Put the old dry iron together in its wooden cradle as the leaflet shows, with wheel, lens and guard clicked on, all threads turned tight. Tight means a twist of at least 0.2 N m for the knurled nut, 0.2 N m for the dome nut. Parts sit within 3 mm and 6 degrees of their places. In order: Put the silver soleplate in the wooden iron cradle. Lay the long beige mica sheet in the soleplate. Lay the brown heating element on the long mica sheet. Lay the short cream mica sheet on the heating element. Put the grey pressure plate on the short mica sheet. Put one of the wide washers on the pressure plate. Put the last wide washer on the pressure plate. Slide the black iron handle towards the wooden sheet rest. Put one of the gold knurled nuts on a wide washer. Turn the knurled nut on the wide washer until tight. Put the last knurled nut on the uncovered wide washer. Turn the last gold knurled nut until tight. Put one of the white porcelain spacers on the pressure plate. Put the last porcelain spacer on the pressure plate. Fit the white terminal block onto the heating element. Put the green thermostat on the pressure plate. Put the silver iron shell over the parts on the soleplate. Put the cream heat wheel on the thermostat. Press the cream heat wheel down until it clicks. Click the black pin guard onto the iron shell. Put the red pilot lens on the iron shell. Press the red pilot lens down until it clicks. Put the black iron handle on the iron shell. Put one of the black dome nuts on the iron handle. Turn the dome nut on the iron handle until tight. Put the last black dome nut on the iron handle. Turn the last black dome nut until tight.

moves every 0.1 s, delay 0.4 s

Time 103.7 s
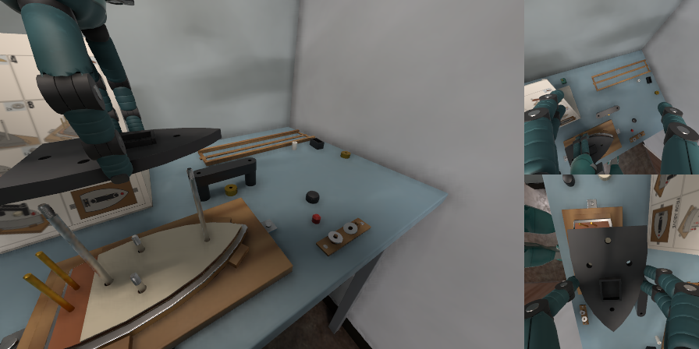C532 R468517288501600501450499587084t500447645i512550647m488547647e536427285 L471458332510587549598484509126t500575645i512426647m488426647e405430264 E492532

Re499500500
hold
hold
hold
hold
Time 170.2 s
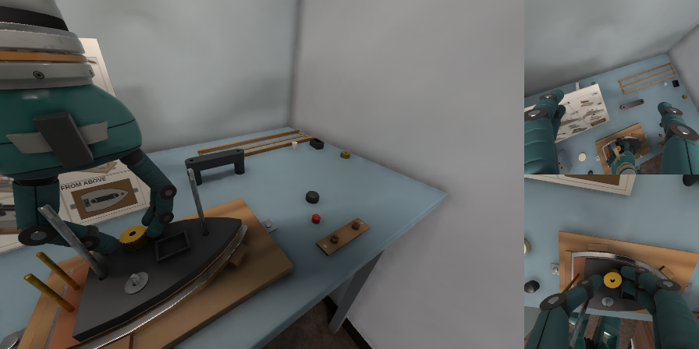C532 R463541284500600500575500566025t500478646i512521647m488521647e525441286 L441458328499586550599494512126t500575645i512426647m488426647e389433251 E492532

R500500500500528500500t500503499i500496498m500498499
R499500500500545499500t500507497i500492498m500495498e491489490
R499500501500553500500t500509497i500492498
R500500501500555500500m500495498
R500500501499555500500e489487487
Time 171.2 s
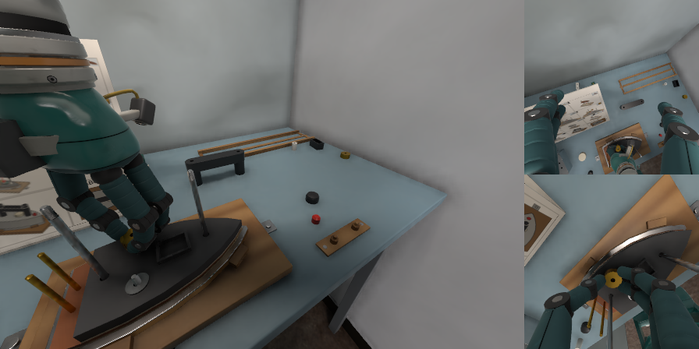C532 R463541284500600500592500461015t500483645i512516647m488515647e518433278 L441459328499586550599494512126t500575645i512426647m488426647e389433251 E492532

R500500501500502500500
hold
R500499500500499500500t500505498i500494498m500496498
R500499500500496500500t500502499i500498499m500498499
R500500500500489500500t500499500i500501500m500501500
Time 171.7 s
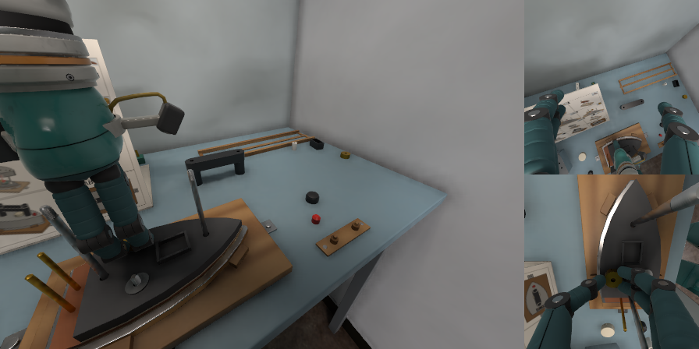C532 R463541284500600500554500416015t500484645i512516647m488516647e515430275 L441458328499586550599494512126t500575645i512426647m488426647e389433251 E492532

R500500500500472500500t500498500i500502500m500502500
R500500499500455500500t500497500i500503500m500504500
R500500499500446500500t500496500i500503500m500504500
R500500499500445500500i500503500
R500500499500446500500e510511512
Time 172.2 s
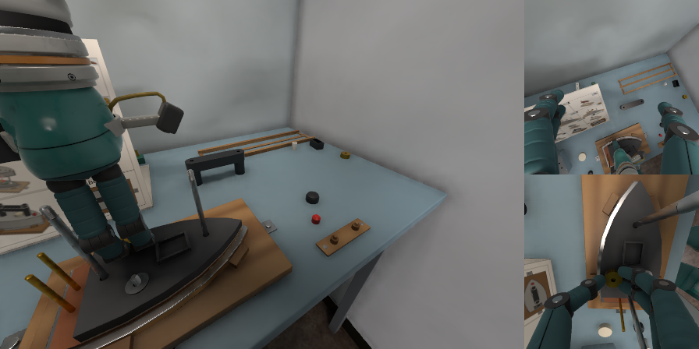C532 R463541284500600500565500424017t500483645i512518647m488517647e516431277 L441458328499586550599494512126t500575645i512426647m488426647e389433251 E492532

R500500499500445500500
R500500499500445500500i500500499
R500500499500449501500
R500501499500469500500
R500500500500489500500
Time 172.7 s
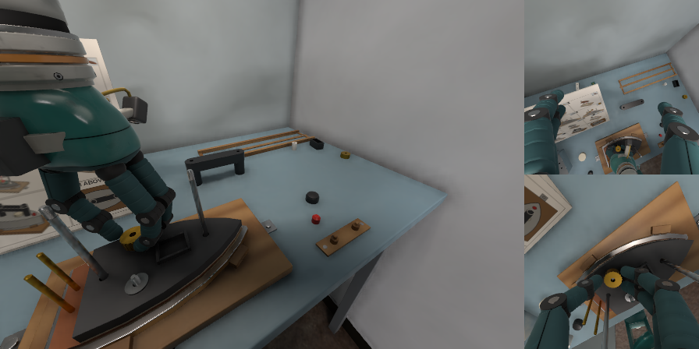C532 R463541284500600500599500513025t500478645i512521647m488521647e522438284 L441458328499586550599494512126t500575645i512426647m488426647e389433252 E492532

R500500499500498500500
R500500500
Rt500504500i500496500m500496500
R500500500t500505500m500495500
R500500500500501500500t500505500i500495500m500495500
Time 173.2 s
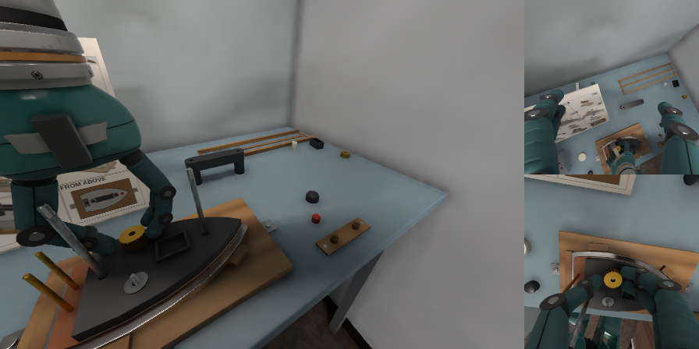C532 R463540284500600500574500567025t500478645i512521646m488521647e525441287 L441458328499586550599494512126t500575645i512426647m488426647e389433251 E492532

R500500500500504500500t500505500i500495500m500495500e498496497
R500500500500511500500t500500499i500495500m500499500
R500500500500528500500t500503499i500499499m500498499
R500501501500545500500t500507497i500496498m500495498
R500500501500553500500t500509497i500496498m500494498
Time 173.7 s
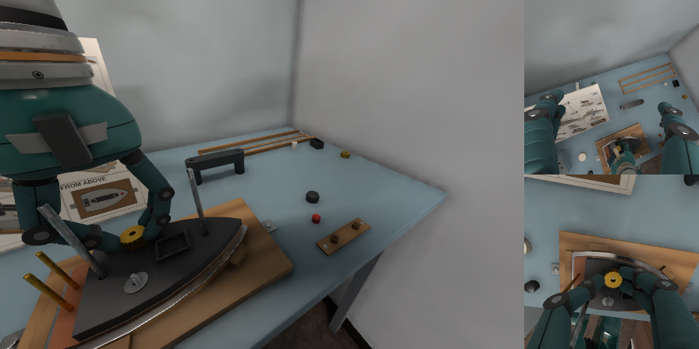C532 R463541284500600500575500566017t500483646i512517647m488517647e525441286 L441458328499586550599494512126t500575645i512426647m488426647e389433251 E492532

R500500501500555500500t500508497e489486488
R500500501500555500500
R500499501500555500500t500508497i500495498m500494498
R501499501500555500500
R501500501500552500500
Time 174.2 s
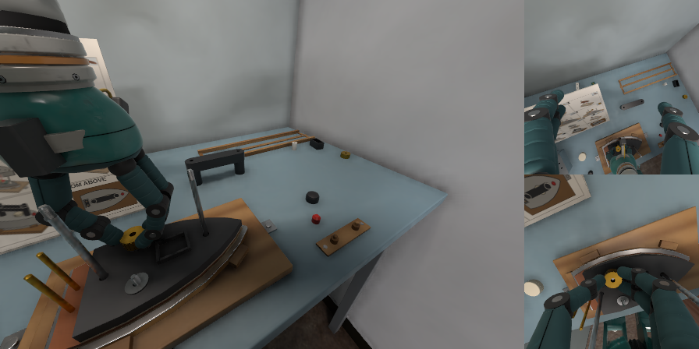C532 R463541284500600500600500502015t500484645i512516646m488516647e521436282 L441458328499586550599494512126t500575645i512426647m488426647e389433251 E492532

R500499501500532500500t500509497i500494498m500493498
R500499501500511500500
Rt500510496m500492497
Ri500493498
Rt500507497i500495498m500494497
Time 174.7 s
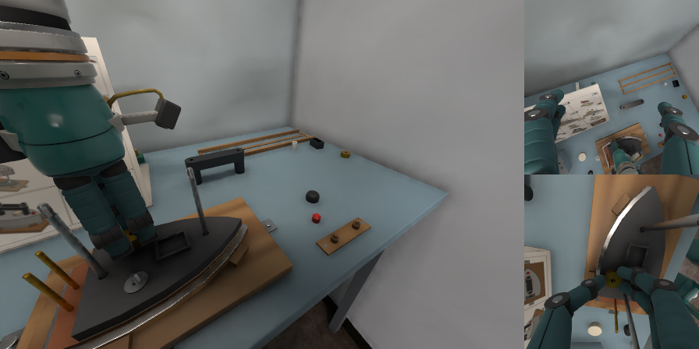C532 R463541284500600500557500418015t500484645i512516646m488516647e515430276 L441458328499586550599494512126t500575645i512426647m488426647e389433252 E492532

R500499500500496500500t500502499i500498499m500498499
R500499500500489500500t500499500i500501500m500501500
R500499500500472500500t500498500i500502500m500502500
R500500499500455500500t500497500i500503500m500503500e509508511
R500500499500447500500t500497500i500503500m500503500
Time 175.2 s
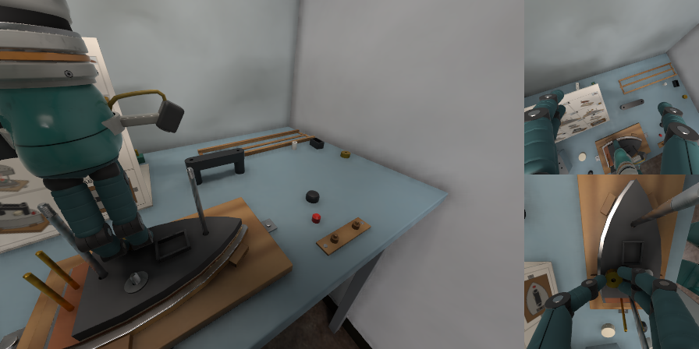C532 R463541284500600500556500417015t500484645i512516646m488516646e515430276 L441458328499586550599494512126t500575645i512426647m488426647e389433252 E492532

R500500499500445500500i500501500
R500501499500445500500t500498500m500502500
R500501498500445500500i500501500e509512510
R500500498500445500500
R500500499500448500500t500499500
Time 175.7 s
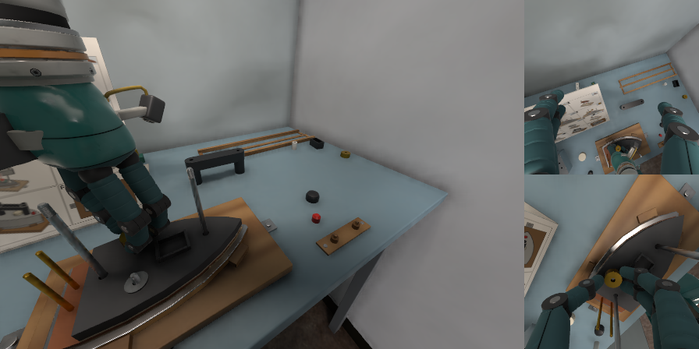C532 R463540284500600500598500482022t500480645i512520646m488520647e521435282 L441458328499586550599494512126t500575645i512426647m488426647e389433252 E492532

R500501500500469500500
R500500500500489500500
hold
hold
R500500500t500504500i500496500m500496500
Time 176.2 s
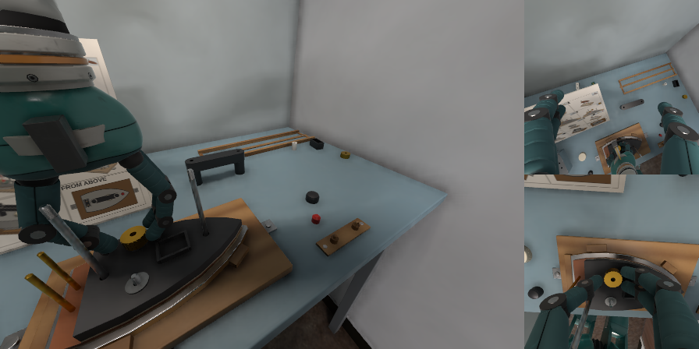C532 R463541284500600500576500565025t500478645i512521647m488521647e525441287 L441458328499586550599494512126t500575645i512426647m488426647e389433251 E492532

R500500500500501500500i500495500m500495500
R500500500500504500500t500504500m500495500
R500500500500511500500t500504500i500495500m500495500
R499500500500528500500t500502500i500499500m500495500
R499500501500545500500t500499500m500498500e491488491
R500500501500554500500t500504499i500496499m500497499
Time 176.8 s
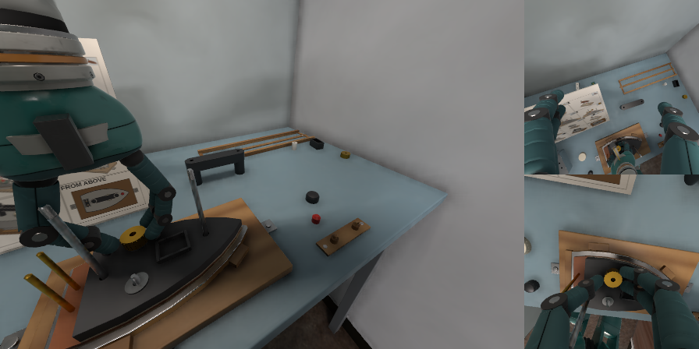C532 R463541284500600500575500566019t500481645i512518647m488518647e525441287 L441458328499586550599494512126t500575645i512426647m488426647e389433251 E492532

R500500501500555500500t500508497i500493497m500494497
R500499501500555500500i500494498
R500499501500555500500t500508497i500494498m500494498
R500499501500555500500t500508497
R500499501500551500500e487488484
